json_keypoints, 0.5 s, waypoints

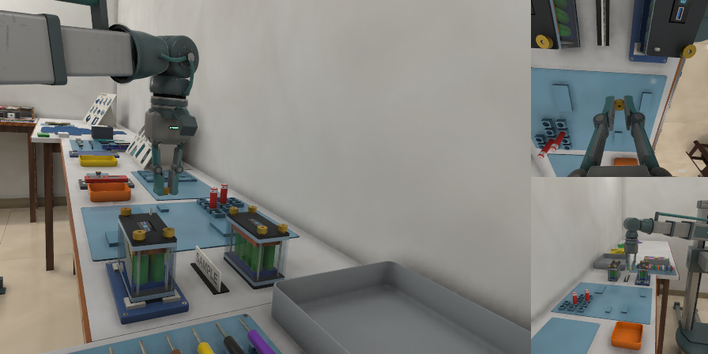R 345 -559 925, 0 0 -100, -9 100 0, 14. Base. Camera -307 -379 1086, 84 -50 -19, -50 -86 9
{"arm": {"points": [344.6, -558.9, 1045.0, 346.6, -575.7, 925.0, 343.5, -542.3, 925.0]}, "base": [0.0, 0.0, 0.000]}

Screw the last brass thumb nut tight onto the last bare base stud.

{"arm": {"points": [278.0, -520.3, 1056.5, 282.8, -529.5, 936.5, 274.0, -511.2, 936.5]}, "base": [0.1, 0.0, 0.000]}
